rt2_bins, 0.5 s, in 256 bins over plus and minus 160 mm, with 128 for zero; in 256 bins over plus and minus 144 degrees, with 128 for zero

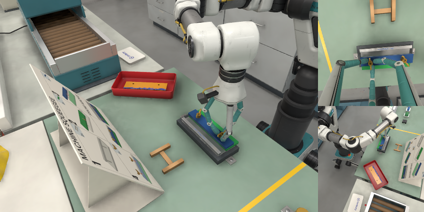R 605 9 906, 0 0 -100, -66 -75 0, 16, tips 0 -16 199, 12 8 198, -8 11 198. Camera 1009 277 1427, -43 -62 -66, -78 62 -7

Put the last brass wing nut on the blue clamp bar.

0 128 128 129 128 128 71 228 128 128 128 128 128 128 126 127 128
